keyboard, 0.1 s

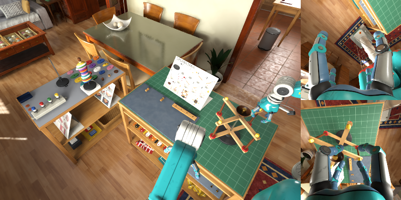R 556 725 510, 0 100 2, -100 0 1, 50, tips 0 -32 123, 32 0 123, 0 32 123, -31 0 123. L 103 641 237, 0 100 0, 67 0 74, 126, tips 0 73 123, 73 0 123, 0 -73 123, -73 0 123. Base. Camera 1133, -2 76 65, 100 2 0

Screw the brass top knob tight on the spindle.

R> r2 s9 x1
